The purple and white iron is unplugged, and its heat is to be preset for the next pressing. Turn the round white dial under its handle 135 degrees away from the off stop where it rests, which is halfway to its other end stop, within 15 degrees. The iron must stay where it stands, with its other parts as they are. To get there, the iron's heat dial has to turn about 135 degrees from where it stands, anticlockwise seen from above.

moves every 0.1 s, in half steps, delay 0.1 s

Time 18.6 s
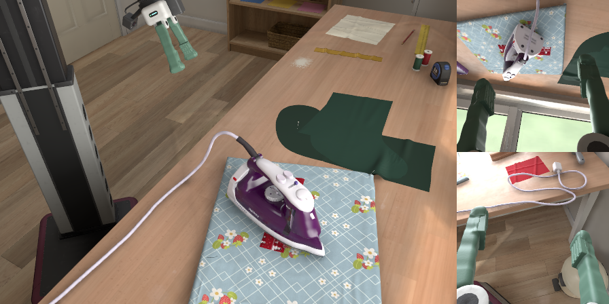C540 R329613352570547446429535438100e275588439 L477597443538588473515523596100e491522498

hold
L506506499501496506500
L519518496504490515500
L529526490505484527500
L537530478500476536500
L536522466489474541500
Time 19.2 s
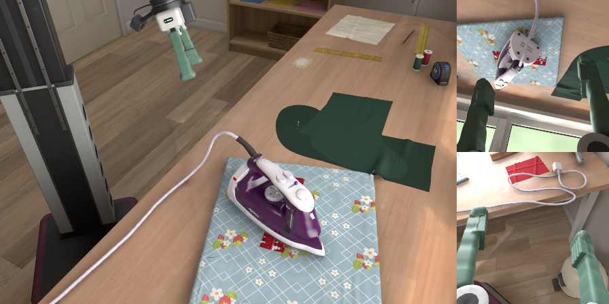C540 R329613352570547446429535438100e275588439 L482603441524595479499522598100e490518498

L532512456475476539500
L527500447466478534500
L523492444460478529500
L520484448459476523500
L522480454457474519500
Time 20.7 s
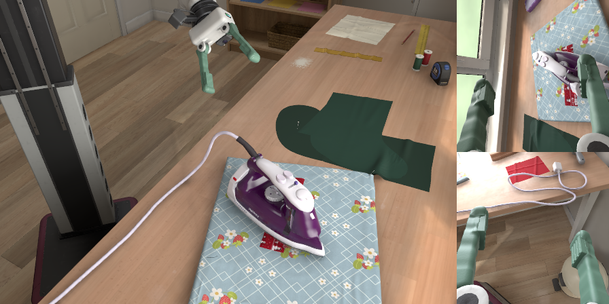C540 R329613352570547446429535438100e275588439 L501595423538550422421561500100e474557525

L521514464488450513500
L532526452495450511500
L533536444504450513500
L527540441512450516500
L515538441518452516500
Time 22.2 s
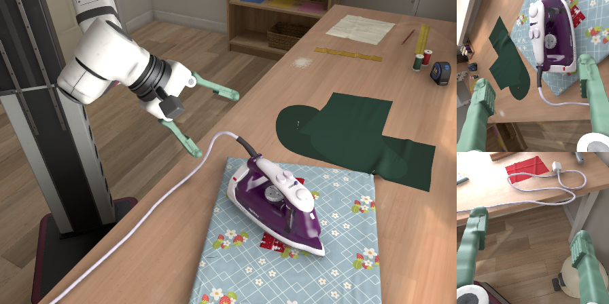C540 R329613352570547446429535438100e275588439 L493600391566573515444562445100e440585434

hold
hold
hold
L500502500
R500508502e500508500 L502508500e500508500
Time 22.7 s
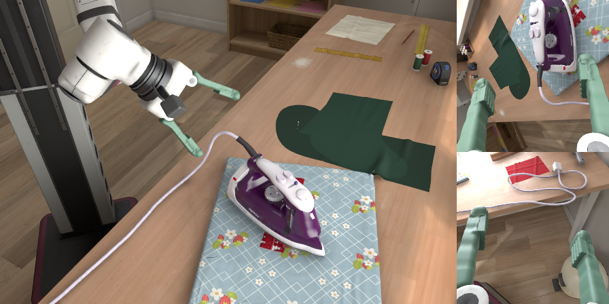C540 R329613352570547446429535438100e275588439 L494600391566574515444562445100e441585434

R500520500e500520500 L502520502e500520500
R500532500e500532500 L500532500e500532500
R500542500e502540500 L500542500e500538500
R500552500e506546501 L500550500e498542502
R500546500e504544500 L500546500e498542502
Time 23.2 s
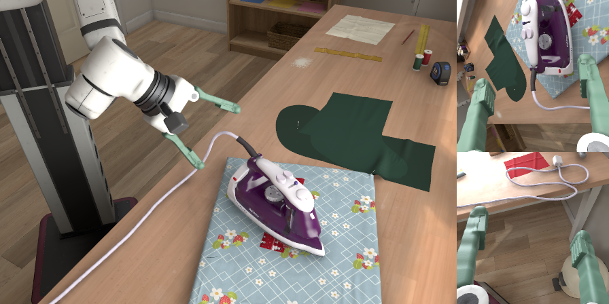C540 R329623352570547446429535438100e276597439 L494610391566574515444562446100e440594435

R500538500e500540500 L500540500e500540498
R500536500e498538500 L500538500e500538498
R500538500e500540500 L500538500e500538498
R500540500e500540500 L500540500e500540500
R500540500e500540500 L500540500e500540500
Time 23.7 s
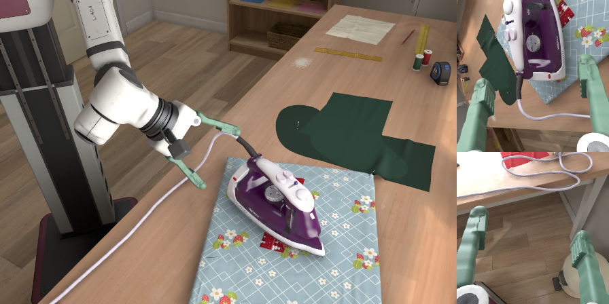C540 R329635352570547446429535438100e276608439 L494621391566574515444562445100e440605435

R500540500e500540500 L500538500e500538498
R500538500e500540500 L500538500e500538498
R500538500e500540500 L500538500e500538498
R500536500e498538500 L500538500e500538498
R500538500e498538500 L500538500e500538500
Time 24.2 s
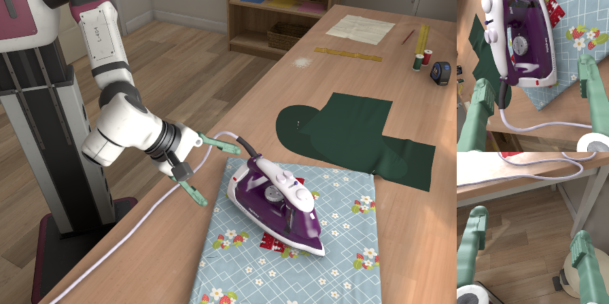C540 R329645352570547446429535438100e276619439 L494632391566574515444562445100e440616435

R500538500e498538500 L500536500e500538498
R500530500e494536499 L500530500e502536496
R500516500e492524499 L500516500e502526496
hold
L500500502
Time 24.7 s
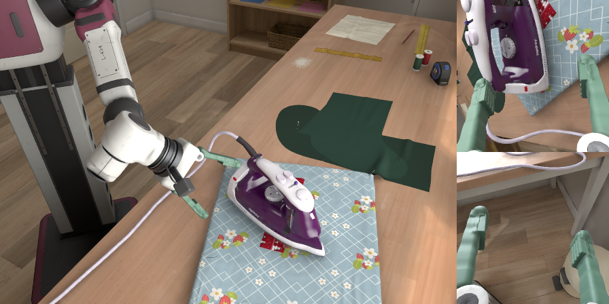C540 R329652352570547446429535438100e275627439 L494639391566574515444562446100e441624434

hold
hold
hold
L498504504503508504500
L495506509505516509500
L494506513506522513500
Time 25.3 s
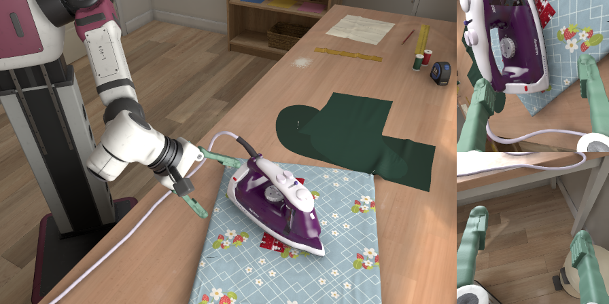C540 R329652352570547446429535438100e275626439 L493639392565575514440561449100e441625436

L494508513508524515500
L496512514510526513500
L500514514510526513500
L506518517512526514500
L512522516512526514500
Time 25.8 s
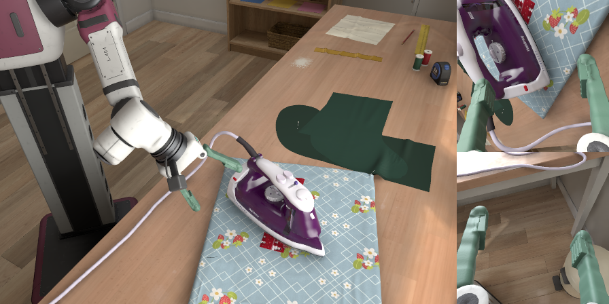C540 R329652352570547446429535438100e275626439 L493642395557582506422556471100e445628442

L522532515513524512500
L535542512511520509500
L543546507507514507500
L544544503503508504500
L534534500502504502500
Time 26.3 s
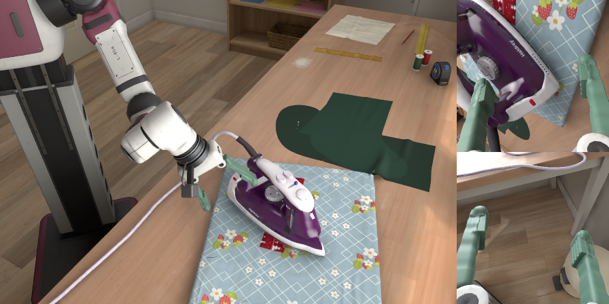C540 R329652352570547446429535438100e275626439 L501653399550587505414550492100e452628448

L524524501
L512514499
L506510501
L502510500
L500516500
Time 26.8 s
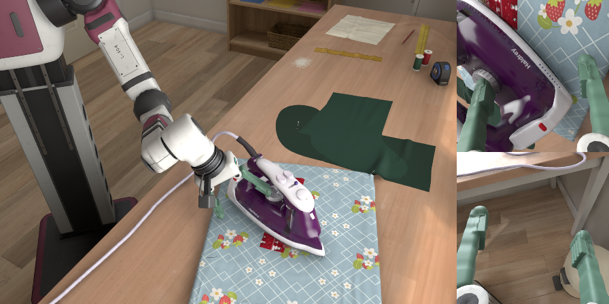C540 R329652352570547446429535438100e275626439 L506657399550587504414550493100e454627449

hold
hold
hold
L501514492496490503500
L502512484488478503500
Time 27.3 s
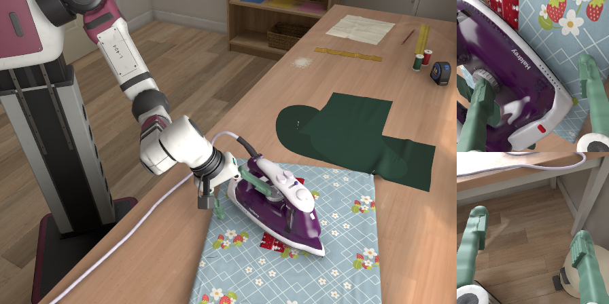C540 R329652352570546446429535438100e275626439 L506658398552585504415552492100e453627448

L505512476483470504500
L507510475482468502500
L509510473480468500500
L513510473480468498500
L515510476480468496500
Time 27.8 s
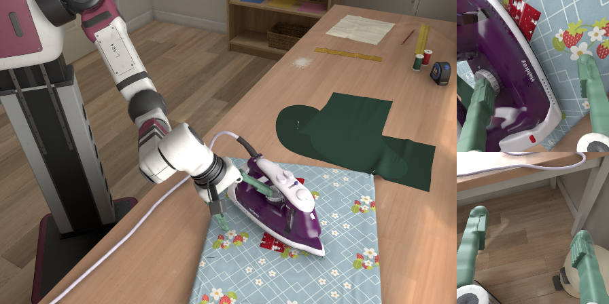C540 R329652352570546446429535438100e275626439 L508657392554584506424551460100e452624441

L517510478480468496500
L521510478480468496500
L523510481483466494500
L524510483483466492500
L524510485483468490500
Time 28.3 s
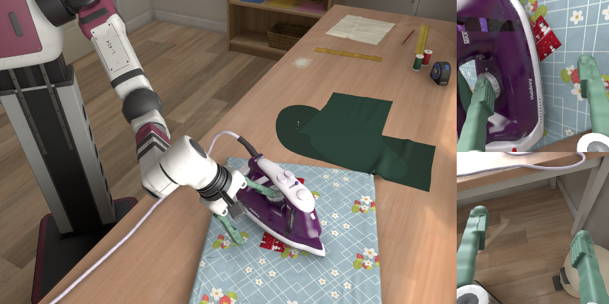C540 R329652352570546446429535438100e275626439 L513656387559580511447549431100e452617433

L524510489485472490500
R504500500 L521508491487476492500
L515502494490486497500
L506494497
L496494501501510506500
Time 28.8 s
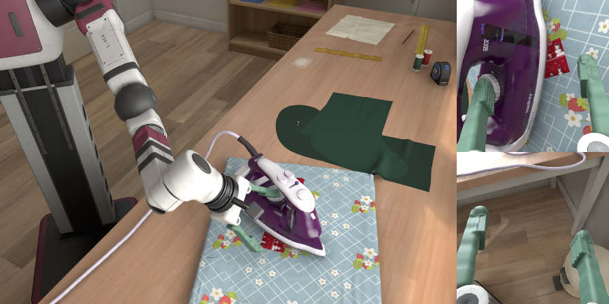C540 R329652352570546446429535438100e275627439 L517655384563576516466545417100e451611427

L485496506507522511500
L478500511510530513500
L476502513512532514500
R500500500 L478504515515532512500
L480504518515532512500
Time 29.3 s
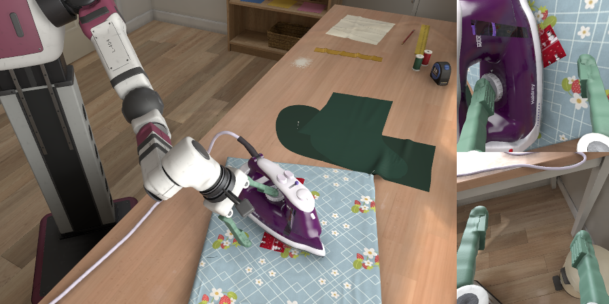C540 R329652352570547446429535438100e275626439 L512655387558581509444547432100e452619436

L481504520517532512500
L483504520517532510500
L485504522517534508500
L487504525517534508500
L491504525519532506500
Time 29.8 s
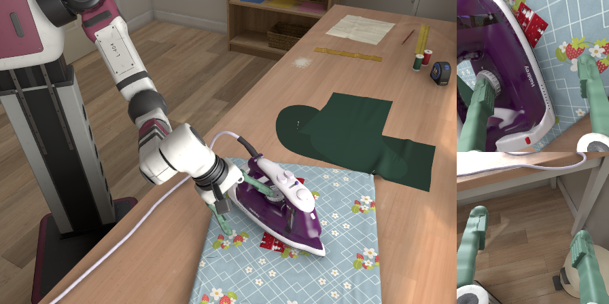C540 R329652352570547446429535438100e275626439 L507656392552585504422549462100e453625444

L493504525520530504500
L495502524518528504500
L496502520514524502500
L501504512508514501500
L503508504
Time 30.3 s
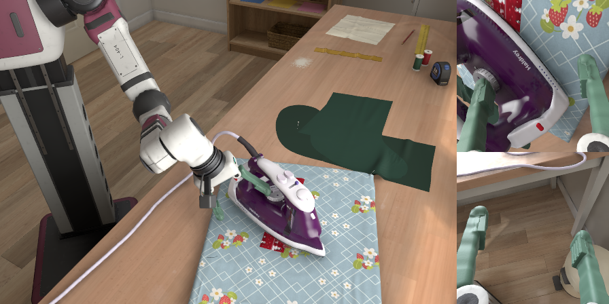C540 R329652352570547446429535438100e275626439 L506657399550587504414550492100e454628449

L504510500
L500514498
L501514490494490501500
L502514482488478501500
L505512476484470500500
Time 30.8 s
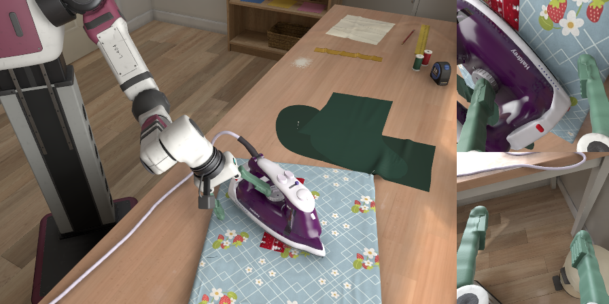C540 R329652352570546446429535438100e275626439 L506658398552586504415552486100e453627447

L507512473482468502500
L511510473480468500500
L513510475480468498500
L517510476480466496500
L519508476480466496500
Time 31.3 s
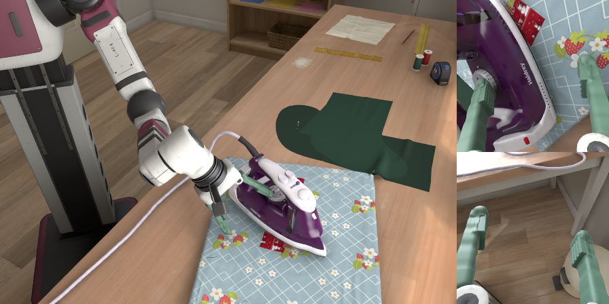C540 R329652352570546446429535438100e275626439 L509657391554584506427551454100e452623440

L521506478481468494500
L523506481481468492500
L524506483483466490500
L526506485483468490500
R502500500 L526506489485472490500
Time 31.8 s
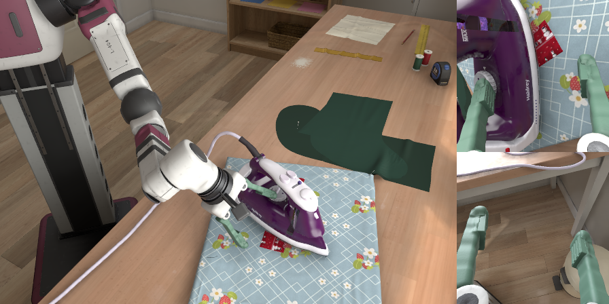C540 R329652352570546446429535438100e275627439 L513657386560579512452548426100e451615431

L523506493487476492500
L514508498491484495500
hold
hold
hold
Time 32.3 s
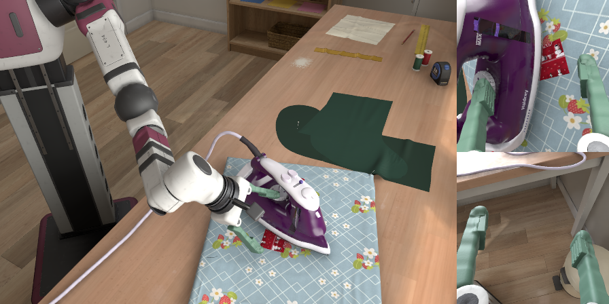C540 R329652352570546446429535438100e275626439 L517657384563576516467545417100e451611427

L504504500
hold
R502500498 L502496498
L502486496
L495478489
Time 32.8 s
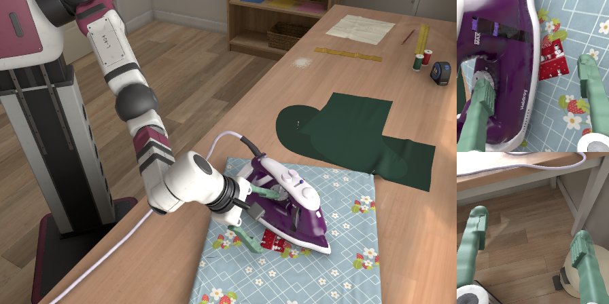C540 R329652352570547446429535438100e275627439 L517656384563576516466545417100e452611427

L482470482
L463454471502502500500
L449438470506502499500
L439432486512504497500
L438438513519506496500
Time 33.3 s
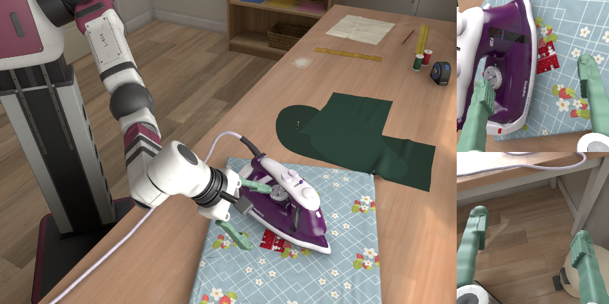C540 R329652352570547446429535438100e275626439 L508644378563575517465547419100e447609423

L453454535521508496500
L471470543519508496500
L486486529512504497500
L497496512
R500500500
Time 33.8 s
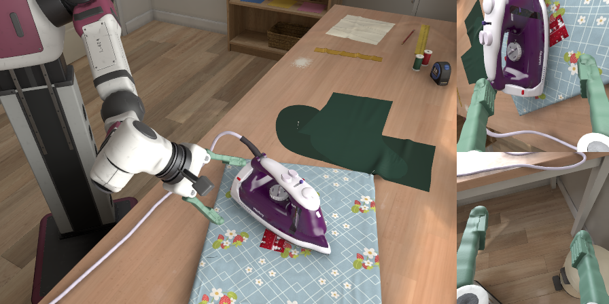C540 R329652352570547446429535438100e275627439 L499634385567571523462559428100e443615426

hold
hold
hold
hold
hold
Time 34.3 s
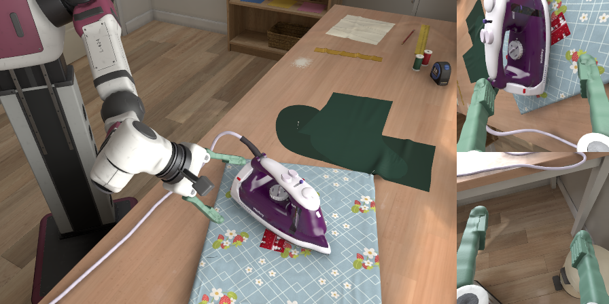C540 R329652352570547446429535438100e275626439 L499634385567571523462559429100e443615426

hold
hold
hold
hold
hold
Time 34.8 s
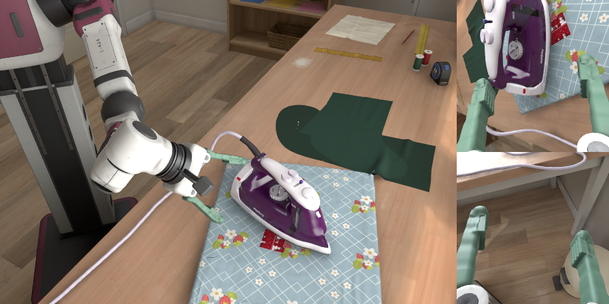C540 R329652352570547446429535438100e275626439 L499634385567571523462559429100e443615426

done
